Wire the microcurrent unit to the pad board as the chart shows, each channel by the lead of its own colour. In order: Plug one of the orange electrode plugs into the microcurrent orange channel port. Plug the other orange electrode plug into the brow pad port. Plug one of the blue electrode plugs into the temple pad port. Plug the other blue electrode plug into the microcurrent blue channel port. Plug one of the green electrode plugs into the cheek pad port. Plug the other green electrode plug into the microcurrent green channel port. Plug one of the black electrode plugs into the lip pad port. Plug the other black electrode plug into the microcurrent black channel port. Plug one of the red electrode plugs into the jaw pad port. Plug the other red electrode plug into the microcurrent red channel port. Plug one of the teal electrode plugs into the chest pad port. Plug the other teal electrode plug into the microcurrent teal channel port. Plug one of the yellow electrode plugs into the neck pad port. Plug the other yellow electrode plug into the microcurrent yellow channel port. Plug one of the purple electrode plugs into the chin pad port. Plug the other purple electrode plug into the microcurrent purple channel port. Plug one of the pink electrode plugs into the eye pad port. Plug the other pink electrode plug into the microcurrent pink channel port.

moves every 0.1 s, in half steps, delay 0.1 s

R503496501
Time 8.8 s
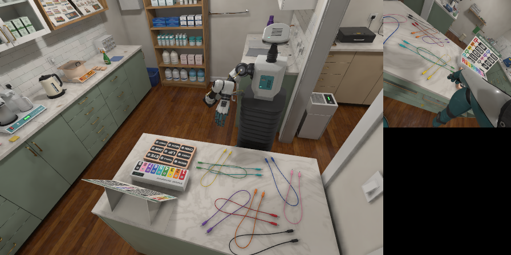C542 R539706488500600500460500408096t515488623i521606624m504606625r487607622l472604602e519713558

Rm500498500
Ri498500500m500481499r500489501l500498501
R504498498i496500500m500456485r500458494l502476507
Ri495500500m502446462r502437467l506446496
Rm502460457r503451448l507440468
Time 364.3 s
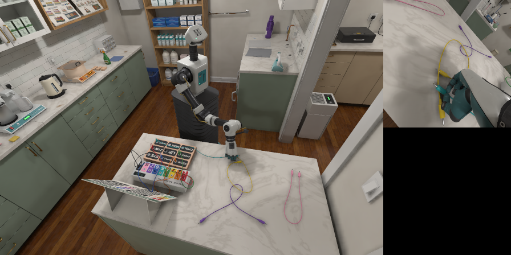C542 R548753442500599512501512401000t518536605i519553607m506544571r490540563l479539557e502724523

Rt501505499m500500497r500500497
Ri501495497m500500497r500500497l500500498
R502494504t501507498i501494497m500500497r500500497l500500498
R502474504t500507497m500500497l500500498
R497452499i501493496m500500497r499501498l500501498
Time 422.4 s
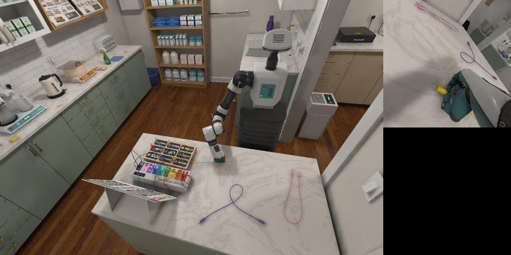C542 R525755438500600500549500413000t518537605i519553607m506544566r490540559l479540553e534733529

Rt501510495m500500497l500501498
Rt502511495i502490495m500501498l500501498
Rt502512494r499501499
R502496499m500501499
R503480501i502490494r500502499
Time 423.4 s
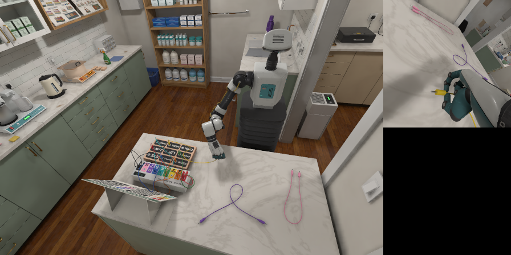C542 R520740434493600496546499411000t517538606i521553608m506545563r490543556l478542551e528729524

R436410455483514523500
R437410457481514524500
R439404463481516524500
R440402467480516522500t501506497i500493496
R442398470480518522500i500494496
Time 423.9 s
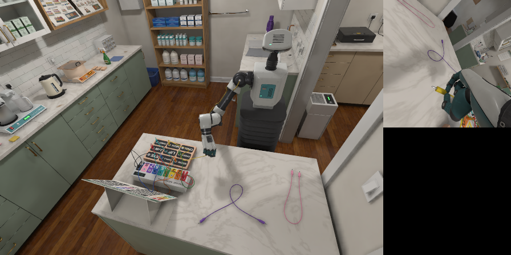C542 R502716423472594482534492406000t517538606i519553608m506545563r490543556l478542551e523722513

R444398474481520520500
R447394479480520518500
R448392481480522518500
R451392486477522517500
R452390488477524517500
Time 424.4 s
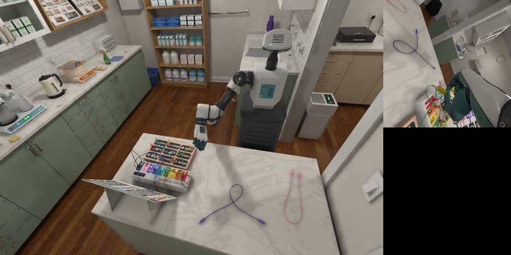C542 R490694418458587474521481404000t517538606i519553608m506545563r490543556l478542551e520714502

R452388492476524515500
R452388492475526514500t501507497i501493496
R449394490477528513500t502508496i502492495
R442402486480532513500t502509495i502490494
R429438475489534513500t502511494i502489493
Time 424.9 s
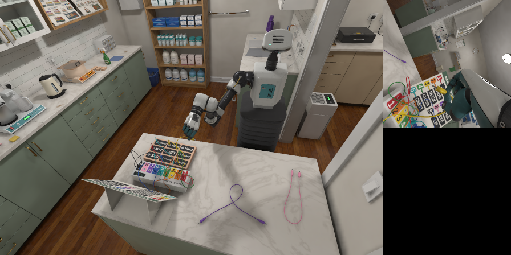C542 R476668415443576470503465406000t517538606i520553608m506545563r490543556l478542551e520705490

R420482462499534514500t502512494
R419534456512530514500t502512493i501488492
R424568457522524515500
R433592466527520512500
R440602474529518511500
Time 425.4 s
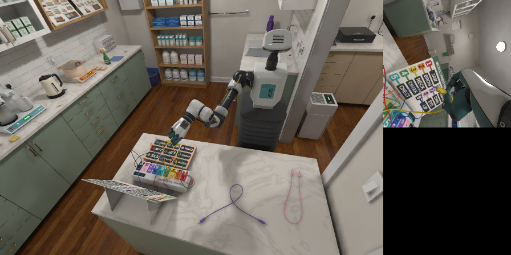C542 R457676406431572491484473405000t517538606i520553608m506545563r490543556l478542551e525700480

R447606483529514511500
R454612487528512510500
R458616494526510511500
R462616498524510510500
R470602503521506509500
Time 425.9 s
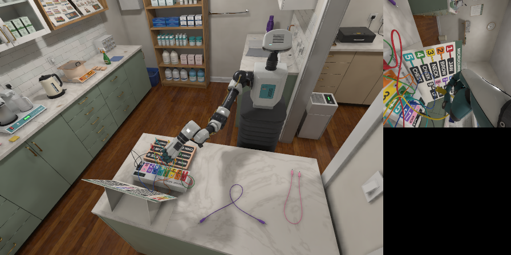C542 R444704404425564516475495403000t517538606i520553608m506545563r490543556l478542551e528701479

R481580503515504506500
R491548505509502504500
R497526504505502502500t502510495i501490494
R499508503t501506497i500494496
R501500502i500494497
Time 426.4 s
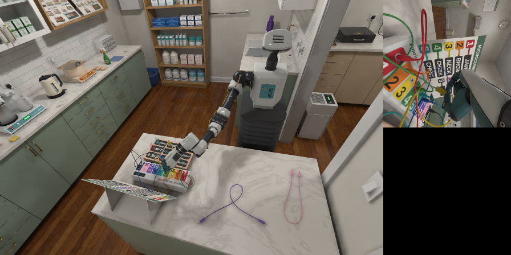C542 R441714404424562522473500404000t516538606i519553608m506545563r490543556l478542551e529701478

hold
hold
hold
hold
R503496505
hold
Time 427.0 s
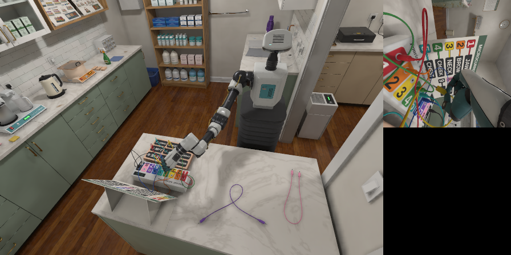C542 R441714404424562521473500404000t516538606i519553609m506545563r490543556l478542551e529701479

hold
hold
R500508500
R497522499
R496542500
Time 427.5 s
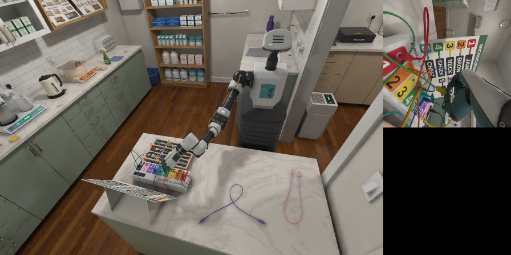C542 R441716404424562522473500404000t516538606i519553609m506545563r490543556l478542551e529701479

R497550499
R499544503
R501526502
R504510503
hold
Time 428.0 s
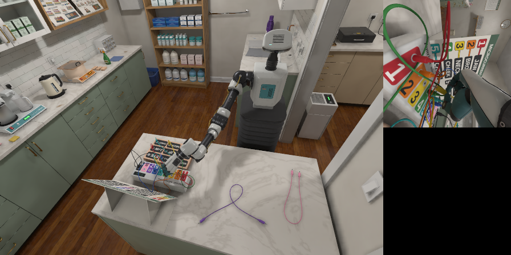C542 R440725404424562521473500404000t516538606i519553609m506545563r490543556l478542551e529703479

hold
hold
hold
R504502503502500508500
R506506503504500516500
R506512503504500516500i502493496
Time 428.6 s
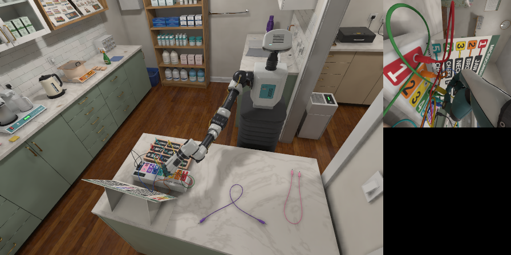C542 R440726404422558522473500404000t516538606i519553609m506545563r490543556l478542551e530704480

R505510504502500512500t502508496i502492495
R499510503t502509495i501491494
R496512502t502510495i500490494
R494510501t502511494i501489493
R494510501t503513493i502488492
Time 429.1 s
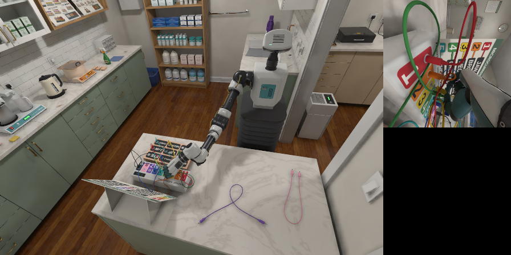C542 R439729404419554523473500404000t517538606i521553608m506545563r490543556l478542551e531705480

R496506502
R499502503
R501500502
hold
hold
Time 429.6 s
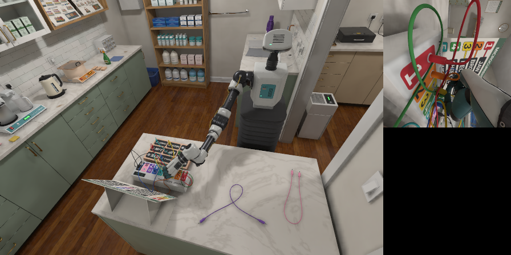C542 R439731404419554523473500404000t515539605i519553608m506545563r490543556l478542551e530704480

hold
R504498503501500502500
hold
hold
hold
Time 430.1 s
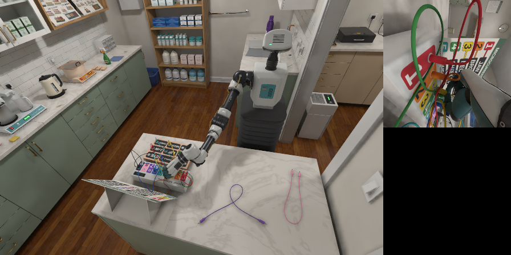C542 R439730404418553523473500404000t515539605i519553608m506545563r490543556l478542551e530704480

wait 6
R501494502
R503490501
R501490497
R500490496
R500494496t503508496i502491495
R501498497t502505498i501494497
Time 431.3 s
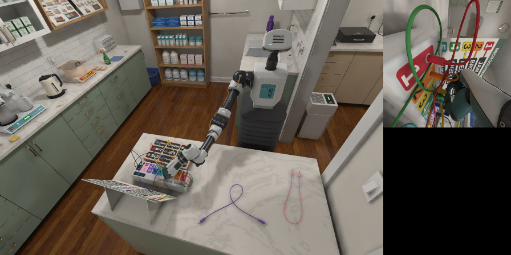C542 R438730403418553523473500404000t516538606i519553608m506545563r490543556l478542551e530703479

R502504499
R503506501
Rt502507497i501493496
Rt503508496i502492495
Rt503509496i502491494
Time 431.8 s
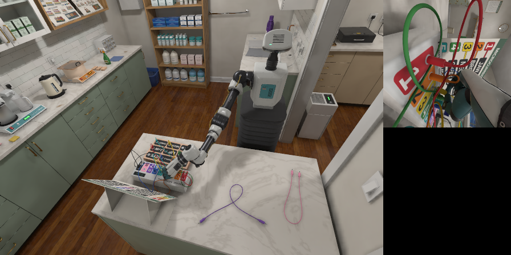C542 R438731403418553523473500404000t515538606i519553609m506545563r490543556l478542551e530702478

Rt503510495i502490493
Rt502509496i500491494
Rt502505497i499494496
Ri499494496
hold
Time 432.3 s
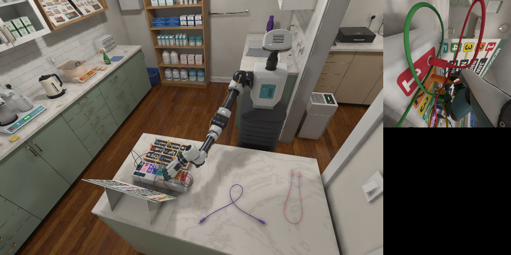C542 R438731403418553523473500404000t516538606i519553608m506545563r490543556l478542551e530702478

Rt502506498
R504496503
R504500503
R508498502
R514494504
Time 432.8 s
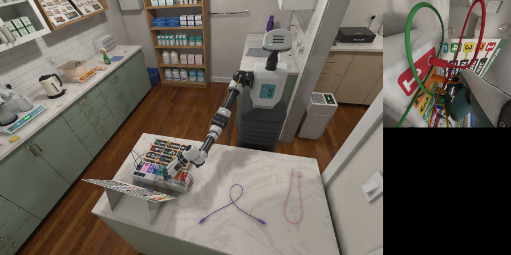C542 R438731403418553523473500404000t516538606i519554609m506545563r490543556l478542551e530702478

R520490503501500502500t503507497i502492495
R526490502500500504500t503508496i502491494
R529494502501500506500t503510495i501489493
R531500503503500505500t503511494i500489493
R534504504503500505500t502513492i499488492
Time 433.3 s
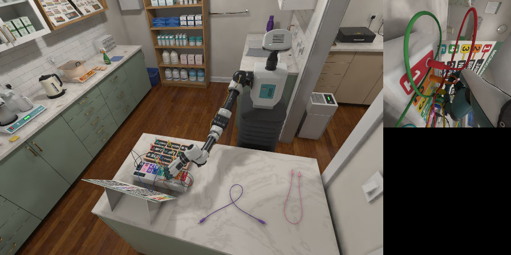C542 R442729403416550523473500404000t516538607i520553608m506545563r490543556l478542551e533706480

R533504502502500504500i501487492
R529504502502500504500
R522506502
R514504501
hold
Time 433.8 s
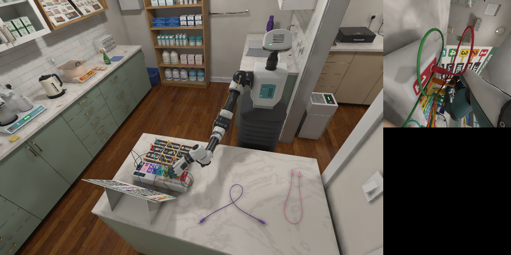C542 R447729403415547524473500404000t517538607i519554609m506545563r490543556l478542551e535710481

hold
R506502503t503515491i503484489
R507508501t503517489i504482487
R509514500
R507520501
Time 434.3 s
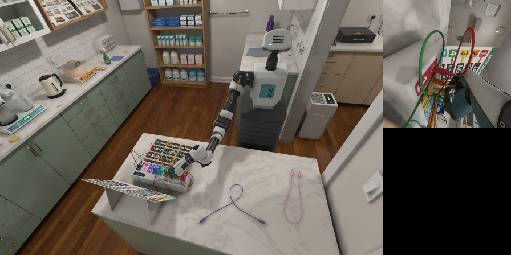C542 R447729403415547524473500404000t517539607i519554609m506545563r490543556l478542551e536710481

R505522502t503517489
R505524502
R505526502
hold
hold
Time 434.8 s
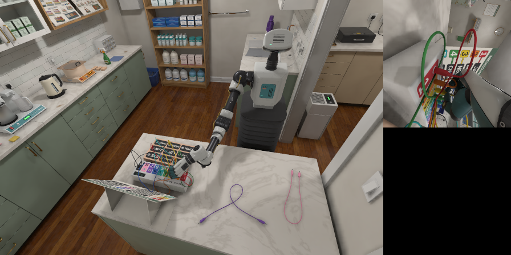C542 R447730403415547523473499404000t516539607i519554609m506545563r490543556l478542551e535710481

hold
hold
R504502500502500499500i504482487
R507508501t503512492i503488490m500500502r500499502l500499501
R508506502t502502498i501499496m500499507r501497504l501499503
Rt501495500i499507498m500500507r500499506l501498507
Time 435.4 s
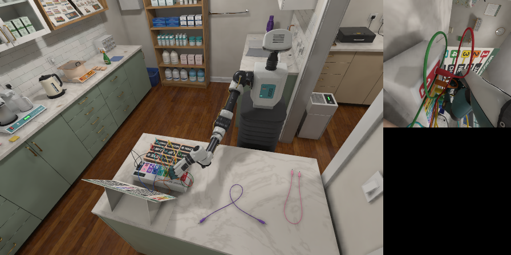C542 R447731403415547524473499404000t517539606i519555608m506544567r490541559l478541553e536710482

R508504502501500497500t501493500i499507499m500499508r500499504l500499504
R505500502t501492501i499507501
Rt500496500m500499503r500500502l500500502
Rt500499500i500501500m500500502r500500502
Rt500501500i500499500r500500502
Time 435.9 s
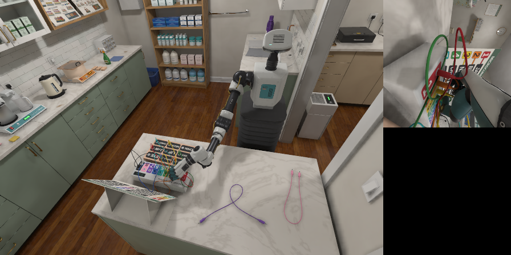C542 R448731403415548524473500404006t518531606i518563608m506543574r490541563l478540558e536710482

R504496503r500500502l501500501
hold
Rr500499501
R511488499r500499501l500499501
R523474496
R540450489
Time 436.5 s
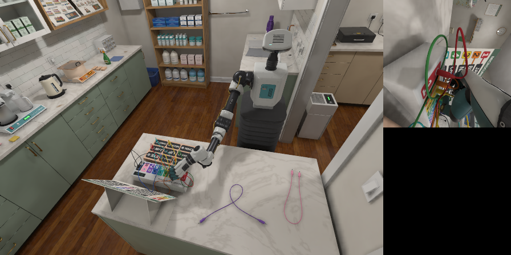C542 R449730403415548524473500404005t518532606i518562608m507543574r490540566l479539560e537711481

R552430487497502499500
R549422494493508495500
R531430510489516488500
R514452522488520482500
R509476525491518484500
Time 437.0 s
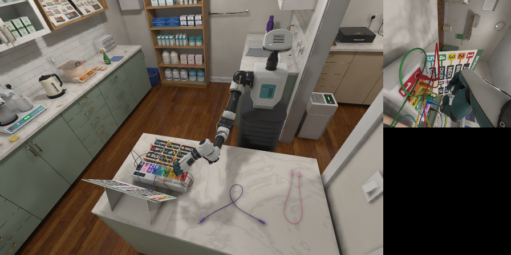C542 R458716403421555527465497406005t518532606i518562608m507543574r490540566l479539560e540710479

R510492518496512489500
hold
hold
hold
hold
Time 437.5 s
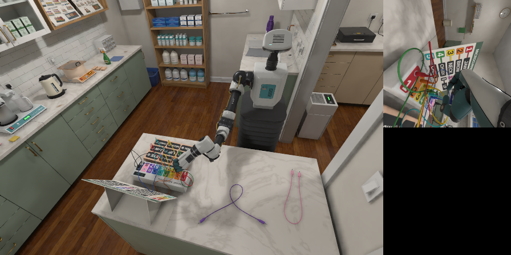C542 R459715405425559530460497408005t518532606i518562608m507543574r490540566l479539560e540709478

B500500501
B500501507
B501504520
B502507536
B503510550
B503512560
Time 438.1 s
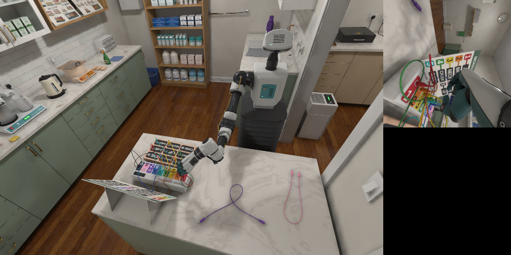C542 R469715393423559525467497406005t518532606i518562608m507543574r490540566l479539560e548709470

B503514569
B503515574
B503516578
B503516576
B503514571
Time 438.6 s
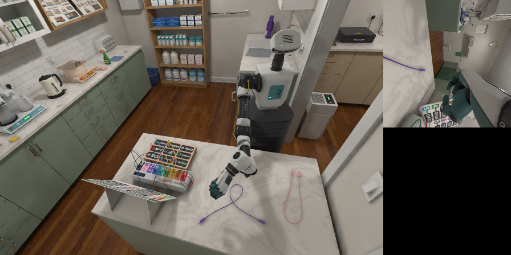C542 R516716357420559505492497400005t518532606i518562608m507543574r490540566l479539560e572709451

B503512563
B502510551
B502508538
B501505523
hold
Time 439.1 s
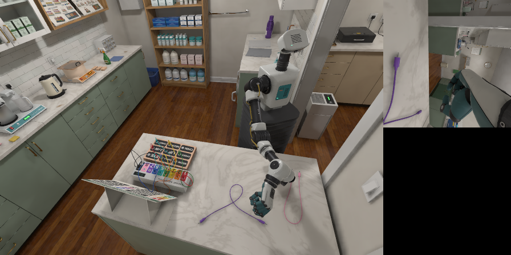C542 R555715339420559490511497401005t518532606i518562608m507543574r490540566l479539560e590709443

hold
hold
R502496504
hold
hold
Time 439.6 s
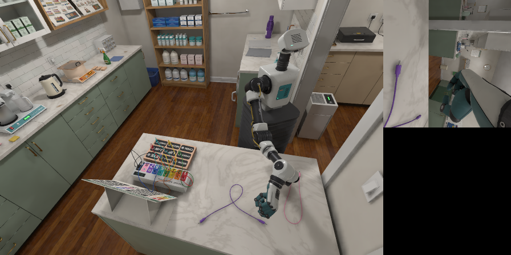C542 R556716339420559489512497401005t518532606i518562608m507543574r490540566l479539560e590710443

hold
hold
R501496502496504493500
R503498501492508486500
R505500497487512477500
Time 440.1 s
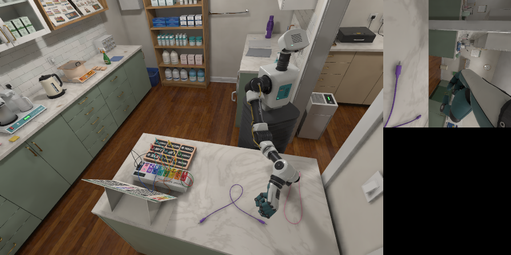C542 R556716339422561489510495401005t518532606i518562608m507543574r490540566l479539560e590709443

R507506496484516470500
R507508496482520467500
R505514497483520466500
R504516500485520465500
R503520501487520464500
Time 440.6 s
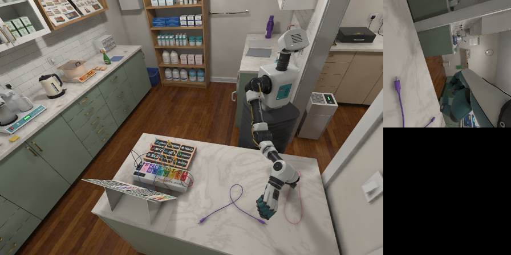C542 R558719338438578491493483402005t518532606i518562608m507543574r490540566l479539560e589708442

R504524503489522463500
R502528504491522464500
R501532506493522463500
R499536507496522463500
R500542512498522463500
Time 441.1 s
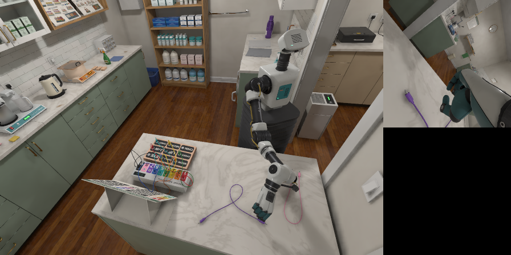C542 R559727338463593493470481407005t518532606i518562608m507543574r490540566l479539560e586707441

R501544513499522464500
R500548516500522463500
R499550519503522464500
R499544519504520470500
R500534516504514477500
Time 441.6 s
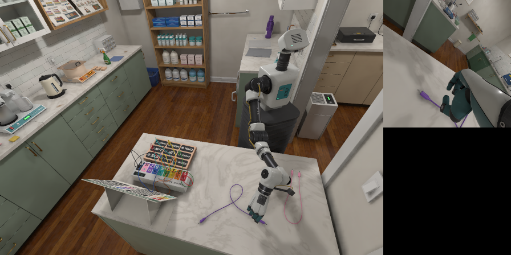C542 R560740341491600498449494414005t518532606i518562608m507543574r490540566l479539560e583708442

R500518512501510486500
R499508507
R500500504501502497500
R502498504
hold
